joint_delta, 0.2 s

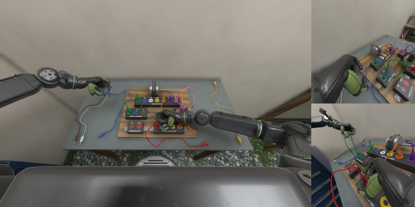R joints 43 53 -83 117 95 -16 20, 306 -7 64, -43 71 -55, 85 53 2, 10, tips 17 29 107, 18 65 107, 7 44 71, -10 40 64, -21 39 59. L joints 90 76 -106 103 131 -40 -11, 440 251 154, -25 -53 -81, -91 42 0, 12, tips 17 -28 107, 17 -66 108, 6 -44 74, -10 -40 66, -22 -39 60. Torso joints 429. Base. Head 0 56. Camera 93 1 586, 56 0 -83, 0 -100 0

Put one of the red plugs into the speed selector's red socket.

R499500500501499502501498t500501499i500498500m499499503r500500502l500500500 L500500500500500500500501t500500500i500500500m500500500r500500499l501500499 B500500500 E500499
